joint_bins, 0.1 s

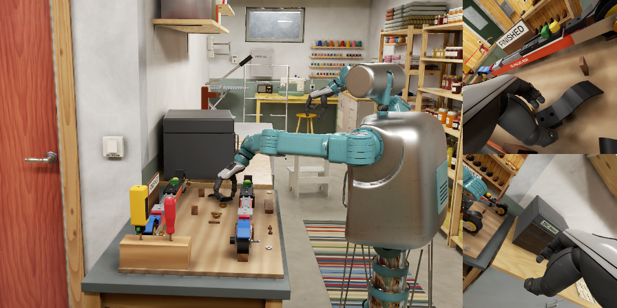R joints 121 75 -76 119 89 -78 31, 459 -308 1218, 17 5 -98, 95 26 18, 21, tips 15 22 125, 15 72 126, 6 44 74. L joints 95 2 -106 51 65 -94 122, 626 129 927, 4 -1 -100, -33 -94 0, 53, tips 15 -13 125, 23 -81 126, 6 -81 125. Torso joints 302. Base. Camera -410 1676 1495, 54 -82 -21, -84 -55 1

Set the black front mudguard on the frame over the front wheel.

128 128 128 128 128 128 128 57 128 128 128 128 128 128 128 128 128 127 128 128 128 127 129 128 140 128 128 128 128 128 128 128 128 128 128 128 128 128
